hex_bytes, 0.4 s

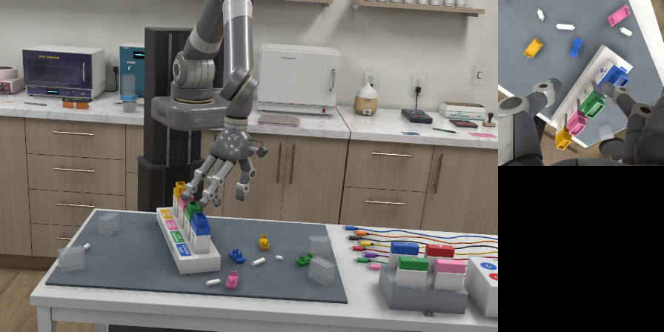R -18 516 1370, -4 100 -5, -66 -6 -74, 62, tips 0 -44 176, 30 125 157, 0 42 178, -30 124 158. Base. Camera 697, 2 30 95, 100 -6 0

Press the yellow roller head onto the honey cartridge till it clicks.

8E24D290B8218342AE963800800800800800800800800800800800800800800800
